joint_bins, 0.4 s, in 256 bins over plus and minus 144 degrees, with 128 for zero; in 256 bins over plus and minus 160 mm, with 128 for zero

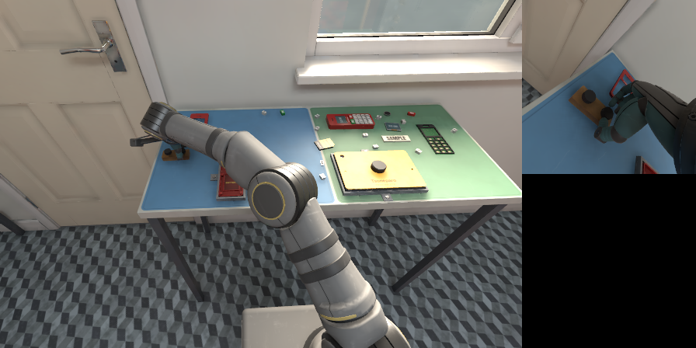R joints -23 53 37 51 -61 62 61, 574 353 815, 0 0 -100, 100 0 0, 15, tips 14 20 91, 14 59 91, 5 37 62. Torso joints 355. Base. Head -3 48. Camera 19 155 1326, 67 -4 -74, -5 -100 0

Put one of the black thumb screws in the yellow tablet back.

128 128 128 128 128 128 128 25 128 132 128 129 124 128 128 128 128 128 128 128 128 128 128
